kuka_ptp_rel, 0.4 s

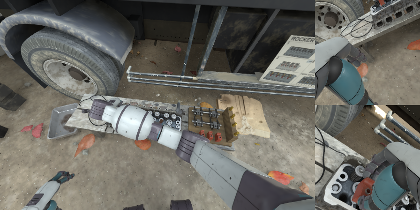R joints 72 -2 -65 82 -6 -91 76, 706 220 491, 0 -1 -100, 97 -24 0, 43, tips 21 26 153, 33 89 155, 8 90 154. L joints -28 31 25 135 30 -37 10, 282 423 493, 0 0 -100, -100 0 0, 119, tips 21 13 152, 30 -130 154, 6 -130 154. Torso joints 253. Base. Head -6 55. Camera 258 -7 1189, 57 -6 -82, -10 -100 0

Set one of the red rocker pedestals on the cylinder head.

R: PTP_REL {A1 -0.07, A2 -0.01, A3 -0.41, A4 -0.96, A5 -0.01, A6 0.93, A7 0.51}
R: GRIP(27.8)
